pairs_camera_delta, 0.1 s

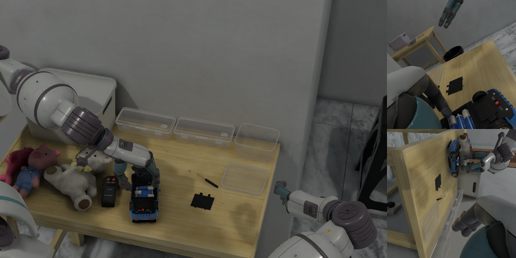R 302 177 1689, 24 -17 95, -96 -19 21, 119, tips 21 -14 152, 29 128 154, 6 130 155. L -149 155 1830, 14 74 66, -99 12 8, 34, tips 21 -21 154, 21 -97 155, 9 -54 93. Camera 1388, 0 -75 -66

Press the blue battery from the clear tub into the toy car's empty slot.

R: position x=+0 y=+0 z=+0 thumb thumb_x=+0 thumb_y=+0 thumb_z=+0 index index_x=+0 index_y=+2 index_z=+0 middle middle_x=+0 middle_y=-1 middle_z=+0 | L: position x=-2 y=+2 z=+1 rotation rx=+0.0 ry=-0.7 rz=-0.7 grip=-8 thumb thumb_x=+0 thumb_y=-5 thumb_z=-1 index index_x=+1 index_y=+7 index_z=-1 middle middle_x=+0 middle_y=+0 middle_z=-4
